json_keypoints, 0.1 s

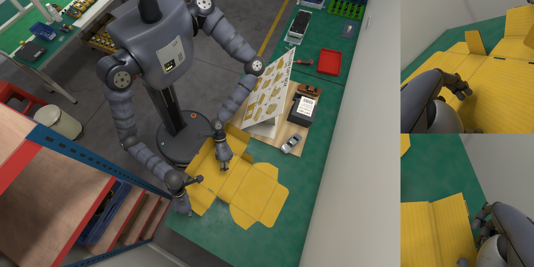R 514 -363 858, -14 9 -99, 83 -54 -16, 30, tips 16 16 107, 16 78 107, 7 44 75, -10 40 66, -22 39 59. L 494 -108 825, 11 -24 -97, -91 38 -19, 54, tips 15 -13 125, 24 -81 125, 6 -81 125, -10 -40 66, -21 -39 59. Base. Camera 648 -331 1815, -32 26 -91, 72 70 -6
{"right": {"points": [529.9, -373.1, 976.2, 492.9, -349.3, 861.8, 534.3, -376.0, 853.7], "thumb": [15.9, 16.1, 106.8], "index": [16.0, 78.1, 106.6], "middle": [6.7, 43.8, 74.6], "ring": [-10.2, 40.2, 65.9], "little": [-21.6, 38.6, 59.2]}, "left": {"points": [480.8, -79.7, 940.6, 460.5, -94.1, 817.5, 527.5, -121.8, 831.8], "thumb": [14.7, -12.6, 124.6], "index": [23.9, -81.4, 125.4], "middle": [6.2, -81.4, 125.1], "ring": [-10.0, -40.1, 65.6], "little": [-21.5, -39.0, 59.3]}, "base": [0.0, 0.0, 0.000]}

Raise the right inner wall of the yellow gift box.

{"right": {"points": [530.1, -356.0, 975.8, 491.3, -331.0, 862.6, 530.5, -355.8, 853.5], "thumb": [15.9, 15.7, 106.6], "index": [16.9, 71.8, 106.2], "ring": [-10.2, 40.2, 65.3], "little": [-21.3, 38.6, 59.1]}, "left": {"points": [479.7, -78.5, 931.1, 459.3, -93.2, 807.7, 528.5, -121.6, 823.3], "thumb": [17.1, -10.2, 125.3], "index": [23.9, -81.6, 125.4], "middle": [6.2, -81.5, 125.4], "little": [-21.2, -39.1, 59.4]}, "base": [0.0, 0.0, 0.001]}
